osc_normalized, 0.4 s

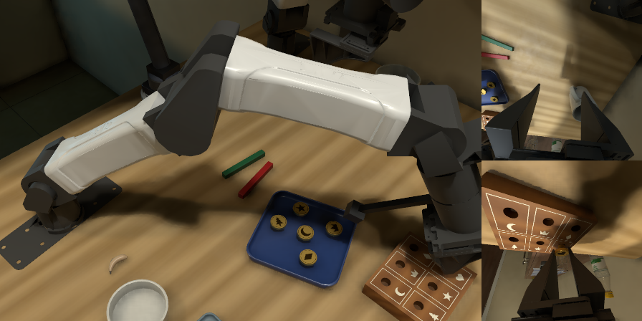R 566 -29 44, 46 24 -86, -48 88 -1, 24. L 254 154 154, -2 4 -100, 1 100 4, 75. Camera 555 -460 582, -43 54 -72, 78 63 0

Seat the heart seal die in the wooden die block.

[0.010, 0.011, 0.009, 0.005, -0.011, -0.002, 0.43, 0.000, 0.000, 0.000, 0.000, 0.000, 0.000, -1.00]
